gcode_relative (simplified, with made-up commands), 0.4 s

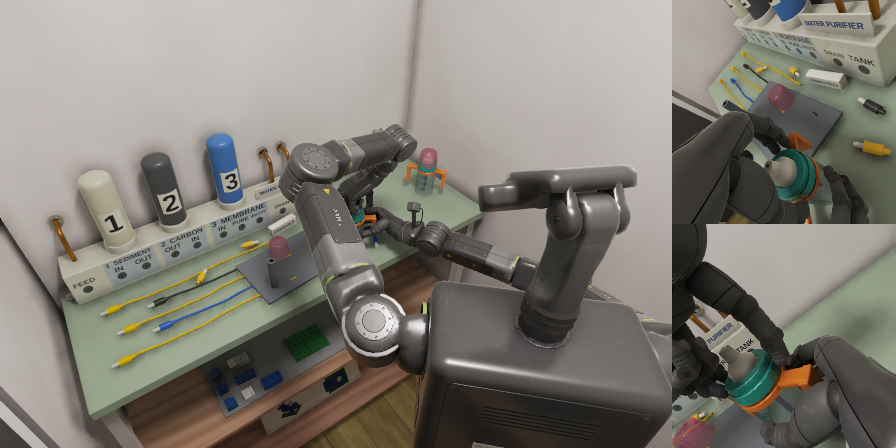R 521 329 917, -19 94 -30, 98 20 0, 50, tips 15 12 124, 21 77 125, 4 77 125, -12 76 121, -28 73 109. L 518 334 971, -1 0 -100, 45 -89 0, 63, tips 16 -8 124, 24 -86 126, 7 -86 126, -10 -40 66, -22 -39 59. Base. Camera -383 198 1703, 75 15 -65, 19 -98 -1

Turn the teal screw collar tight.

T1 G91 G1 X0.0 Y0.0 Z0.0 A0.0 B0.0 C0.0 S35.5
T2 G91 G1 X0.4 Y-0.6 Z-2.1 A-0.1 B0.0 C-4.0 S35.9
T2 M100 (thumb) 2.1 -34.3 -7.9
T2 M100 (index) -0.9 14.9 -1.9
T2 M100 (middle) -1.0 14.7 -4.0
T2 M100 (ring) 0.1 0.2 -2.1
T2 M100 (little) 0.3 0.1 -1.5
